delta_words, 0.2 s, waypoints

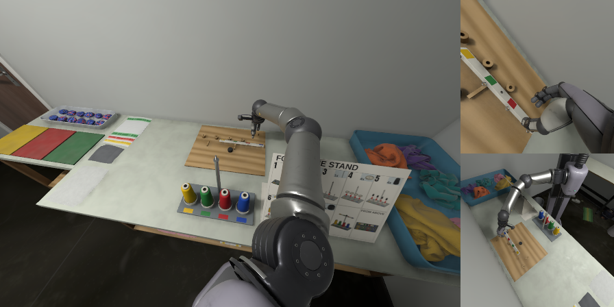R 124 564 634, -4 97 -25, 16 25 95, 31, tips 13 18 105, 20 61 106, 5 61 105, -9 34 55. Base. Head -45 49. Camera 657, 0 75 66, 100 0 0

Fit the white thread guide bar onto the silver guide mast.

R right 2 up 1 near 1 tipaway 0 close 1t500500500i500500500m500500500r500500499 B509507500
